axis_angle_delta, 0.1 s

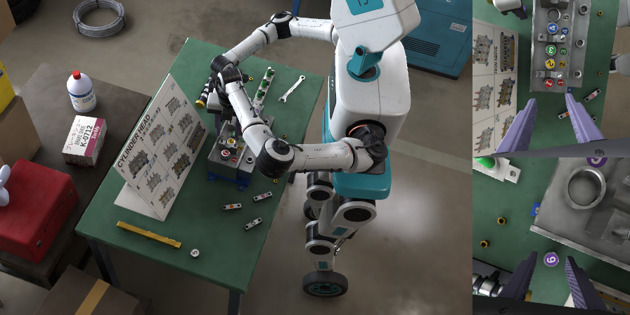R 506 -162 841, 0 0 -100, 1 100 0, 50. L 460 89 1057, 0 -1 -100, -100 5 0, 50. Base. Camera 401 1168 2517, 1 -56 -83, -100 -8 4

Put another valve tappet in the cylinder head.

right position: 0.0 0.0 0.0; rotation: -0.36 -0.13 -0.92 0.1
left position: 0.8 5.0 -1.0; rotation: 0.02 0.00 1.00 9.8
base: 0.0 0.0 0.0
